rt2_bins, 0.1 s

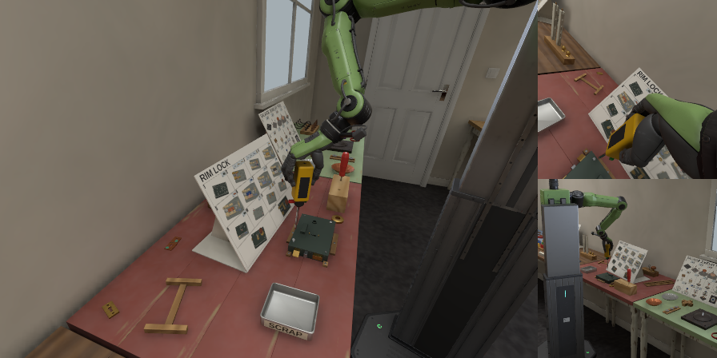R 249 -465 240, -1 -2 -100, 57 -82 1, 36, tips 8 20 124, 21 70 125, 4 73 126, -13 67 122. Base. Camera 788 -185 550, -72 -52 -45, -60 80 3

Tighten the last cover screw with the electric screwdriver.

0 128 127 124 129 128 129 198 128 128 128 128 128 128 128 128 128 128 128 128 128 128 128
